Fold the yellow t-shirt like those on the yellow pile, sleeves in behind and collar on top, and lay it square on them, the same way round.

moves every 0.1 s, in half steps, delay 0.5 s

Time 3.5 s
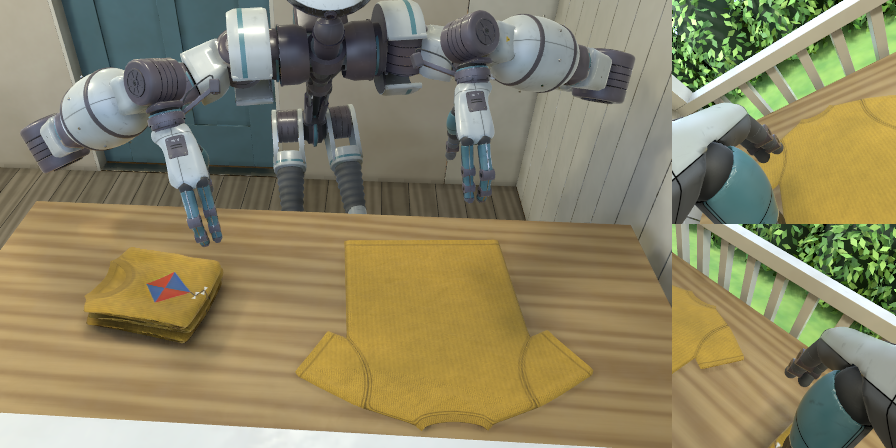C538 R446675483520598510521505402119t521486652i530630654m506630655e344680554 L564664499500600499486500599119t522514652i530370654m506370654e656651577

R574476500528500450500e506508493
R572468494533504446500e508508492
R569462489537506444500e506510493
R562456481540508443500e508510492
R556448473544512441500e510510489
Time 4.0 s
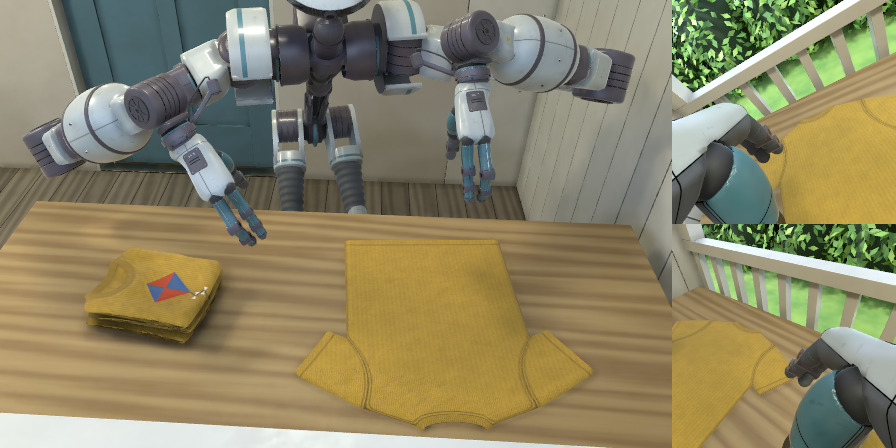C538 R465673485549583527528514405119t521486652i530630654m506630655e346682552 L564664499500600499486500599119t522514652i530370654m506370654e656651577

R546444460548514440500e508512492
R536444447553518437500e512508488
R524444430558520437500e510510489
R510452413559524437500e512510488
R495462395564528437500e512510488
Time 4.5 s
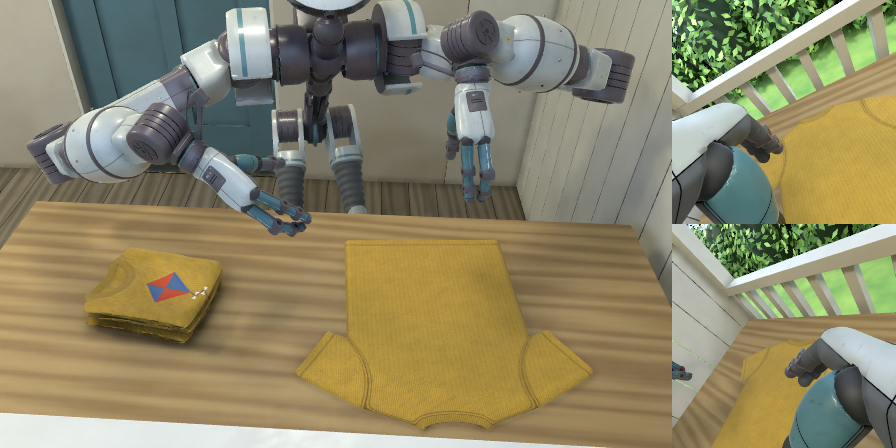C538 R484662483580540544535528411119t521486652i530630654m506630655e349684549 L564664499500600499486500599119t522514652i530370654m506370654e656651577

R482476381567530438500e512510488
R470492373571532438500e514510487
R459508378573530442500e511508491
R456518399572526444500e505506498
R461522432565518449500e499504503
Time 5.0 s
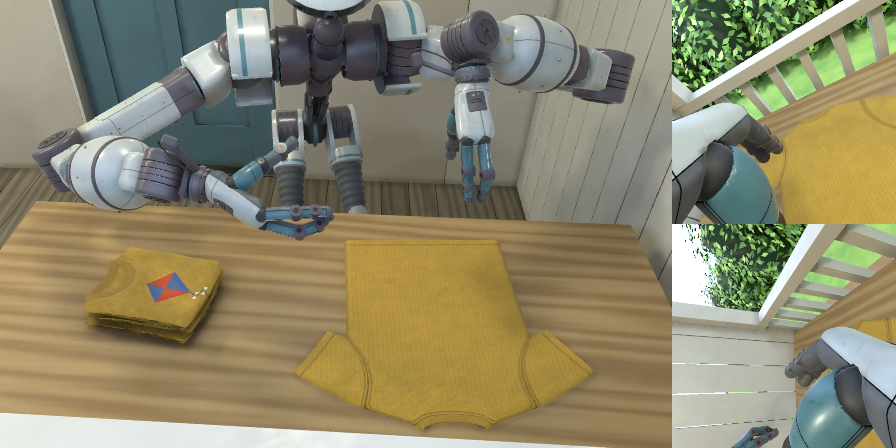C538 R491645465591472532542549424119t521486652i530630654m506630655e352686545 L564664499500600499486500599119t522514652i530370654m506370654e656651577

R470520463560510454500
R477520484558504457500
R482520495557502460500
R486530498557502462500
R486534493559500461500
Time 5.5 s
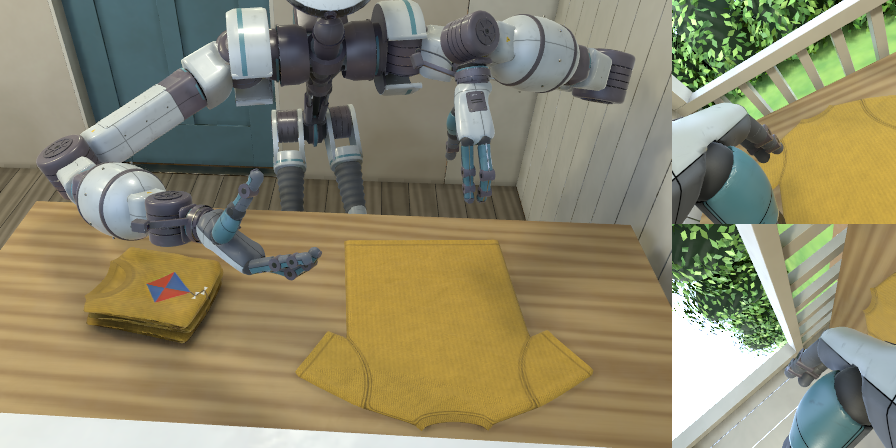C538 R482643434565427479556565449119t521486652i530630654m506630655e356689542 L564664499500600500486500599119t522514652i530370654m506370654e656651577

R487534486563500459500e498506505
R487532480566502456500e506514499
R489534474573502448500e513520494
R489534476576502445500e516520491
R496532482574500445500e517520488
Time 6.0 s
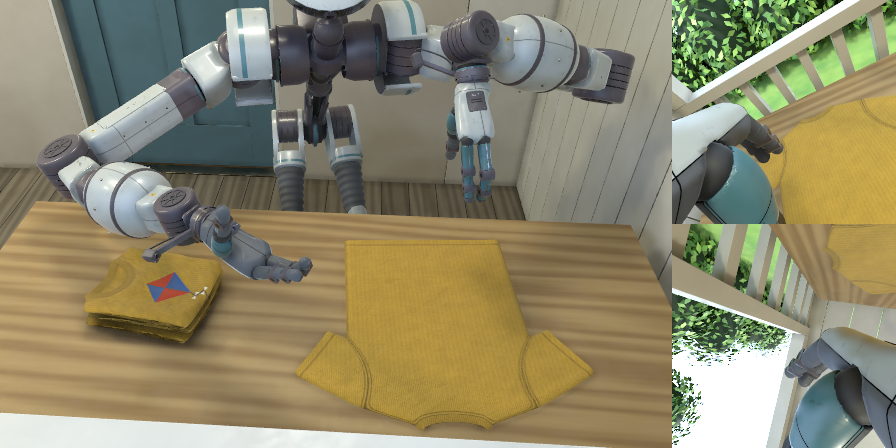C538 R475650429536430439579558480119t521486652i530630654m506630655e354691545 L564664499500600499486500599119t522514652i530370654m506370654e656651577

R501538488573500448500e519522487
R509544491573500452500e521520484
R517552490574500461500e527514477
R523562483574502470500e535506465
R530572478574502480500e543496453
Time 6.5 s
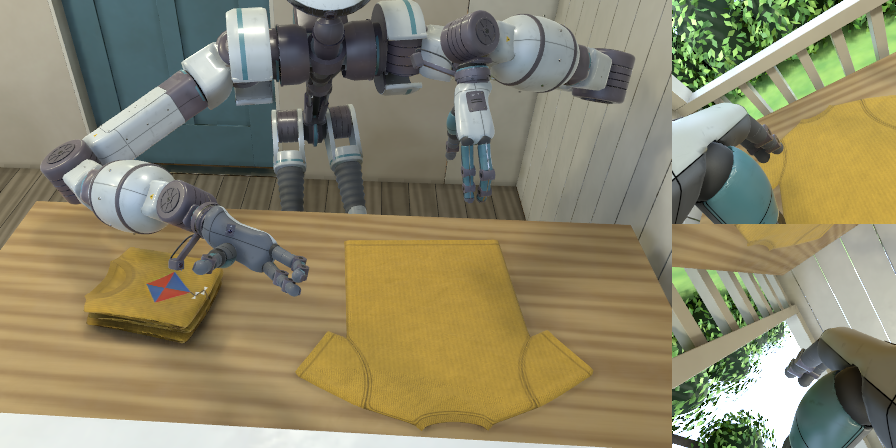C538 R471660422513469406597523505119t521486652i530630654m506630655e356694545 L564664499500600500486500599119t522514652i530370654m506370654e656651577

R533576477572502490500e548488446
R537568484567502499500e549478443
R537558495560500502500e548472446
R536546506556498504500e547470449
R534534513554496504500e545470454
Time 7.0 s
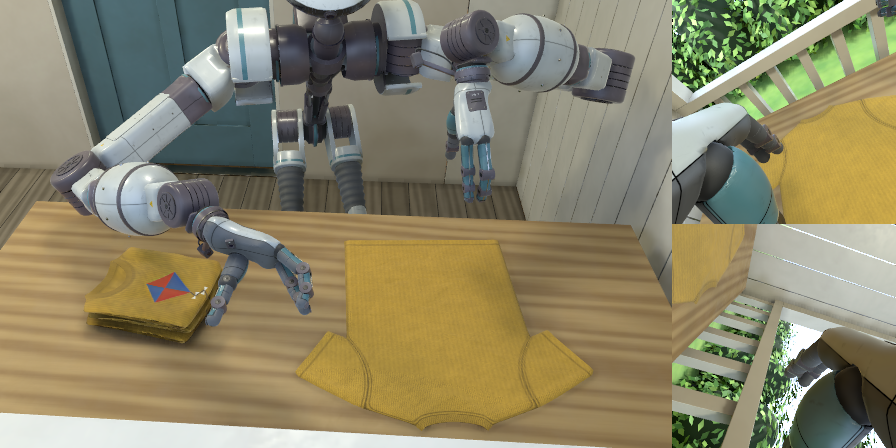C538 R475677419510531405598482505119t521486652i530630654m506630655e362698539 L564664499500600499486501599119t522514652i530370654m506370654e656651577

R533526520551496506500e544468456
R530518524546494506500e541468460
R527510525543494507500e538468463
R523504527538494507500e537468466
R521496528534494507500e535470471
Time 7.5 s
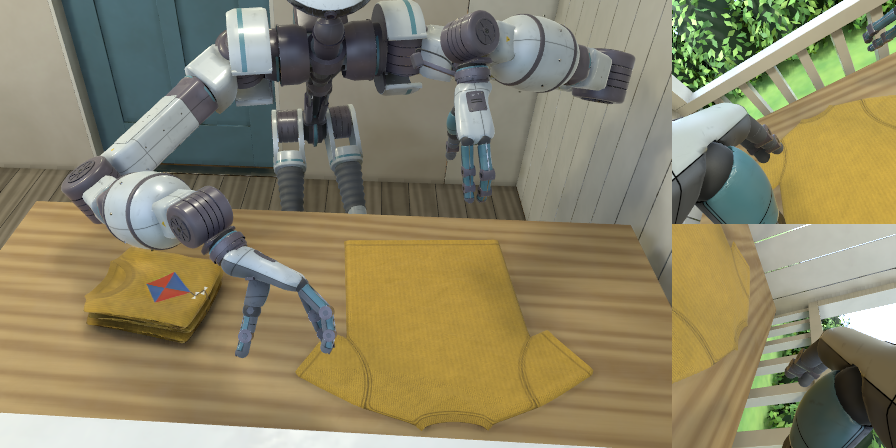C538 R484695419510576436598482495119t521486652i530630654m506630655e374693526 L564664499500600500486500599119t522514652i530370654m506370654e656651577

R517492528532494508500e533470475
R516490526529494507500e530474478
R512490523525496507500e526474480
R512490521520496506500e521478484
R508490518518496505500e519480487
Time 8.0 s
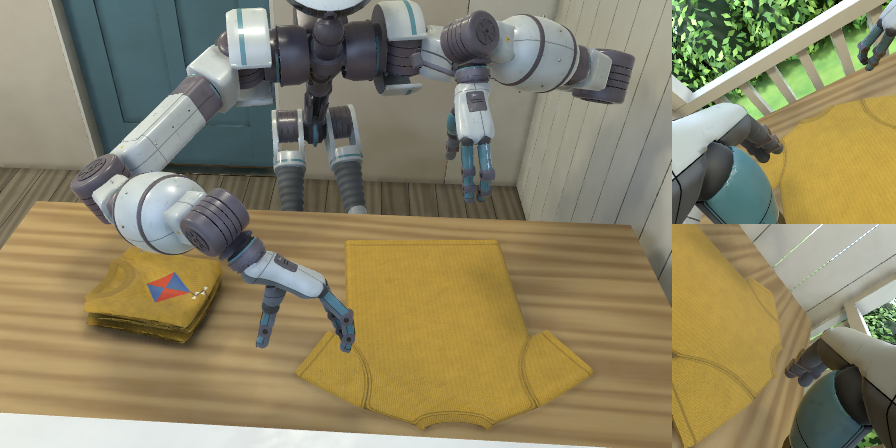C538 R491699427507595470599491495119t521486652i530630654m506630655e385685516 L564664499500600500486500599119t522514652i530370654m506370654e656651577

R505488515515496504500e517482488
R503490512512498503500
R504496509508498503500
R502496504
hold
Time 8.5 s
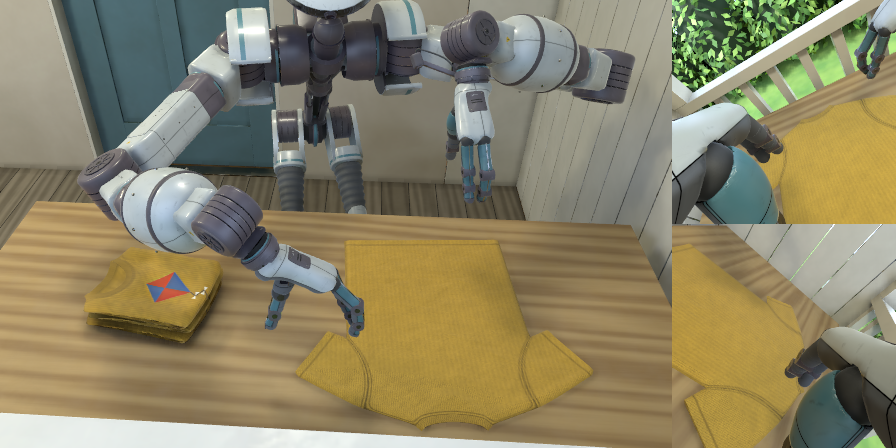C538 R495697434502600492600498498119t521486652i530630654m506630655e392678511 L564664499500600500486500599119t522514652i530370654m506370654e656651577

R498498501502500499500
R500500500
hold
Rt500501500i500499500m500499500 Lt500499500i500501500m500501500
Rt500504501i500496501m500495500 L498502501500502500500t500496501i500504501m500505500
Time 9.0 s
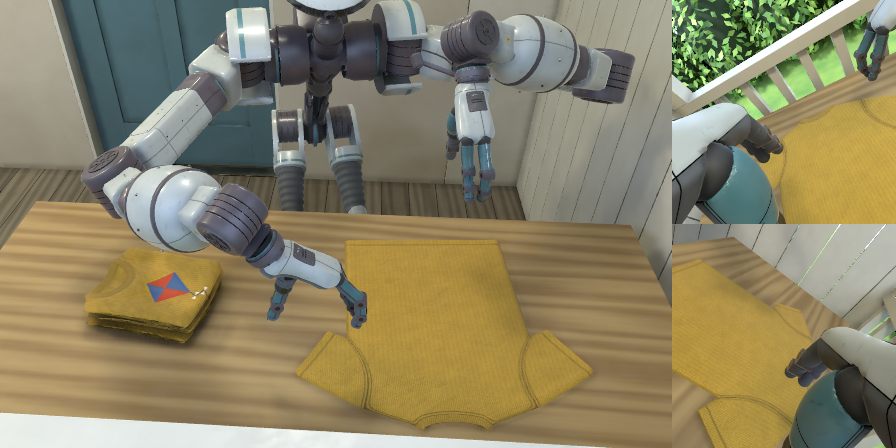C538 R495695437500600499600500500119t521486652i530630654m506630655e395676509 L564664499500600500486500599119t522514652i530370654m506370654e656651577

R500502500t500507501i500493501m500492500 L496502502500504500500t500493501i500507501m500508500
R500504500t500509501i500491501m500490500 L493504503500506500500t500491501i500509501m500510500
R500506500t500511500i500490500m500490500 L487508506500510500500t500489500i500510500m500510500
R500508500t500511500i500490500m500489500 L482512508500514500500t500489500i500510500m500511500
R500510500t500511500i500490500m500489500 L478516510500518500500t499489500i500510500m500511500
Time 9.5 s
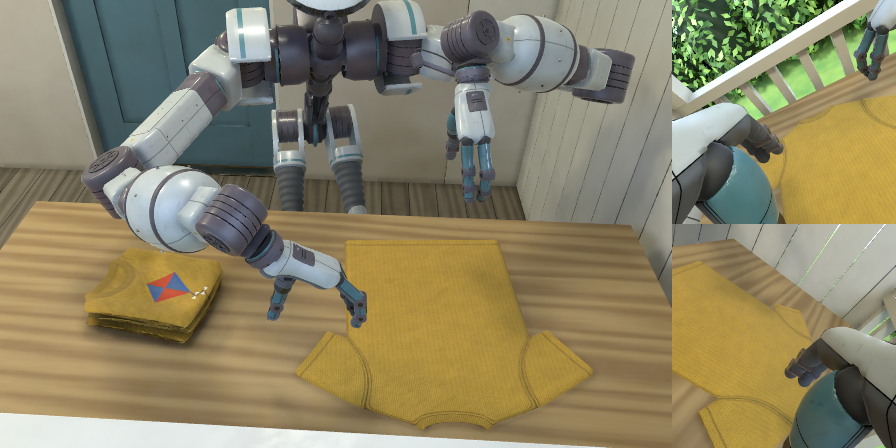C538 R495695437500600500600500500119t522487652i530628654m506630654e395676508 L564664499500600500486500599119t522513652i530372654m506370654e656651577

R500512500t500510500i500490500m500489500 L475518513500524500500t500490500i500510500m500511500
R500514500t500511500i500489500m500489500 L470522516500528500500t500489500i500511500m500511500
R501516502t500511500i500490500m500489500 L466528517500532500500t500489500i500510500m500511500
R501518502t500511500i500490500m500489500 L462532517501534502500t500489500i500510500m500511500
R500520500t500510500i500489500m500489500 L460534518501536502500t500490500i500511500m500511500
